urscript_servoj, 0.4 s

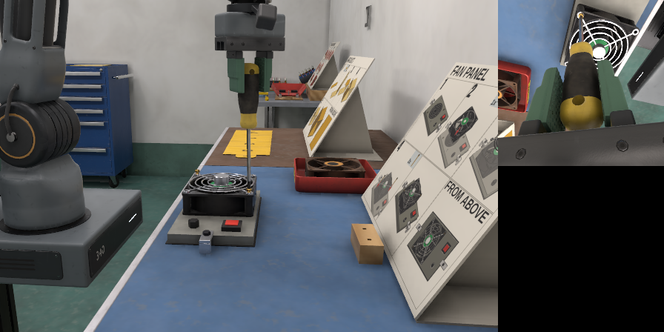R joints 7 2 99 0 78 55, 442 -47 234, 0 0 -100, -88 -47 0, 31. Torso joints 398. Base. Camera 503 -768 288, -8 97 -25, 100 9 1
servoj([0.1238, 0.0389, 1.7349, 0.0010, 1.3681, 0.9578])
rq_move(170)
set_torso([0.398])
set_base([0.000, 0.000, 0.0000])

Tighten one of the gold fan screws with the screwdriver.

servoj([0.1276, 0.0448, 1.7392, 0.0062, 1.3626, 1.3872])
rq_move(196)
set_base([0.000, 0.000, 0.0001])
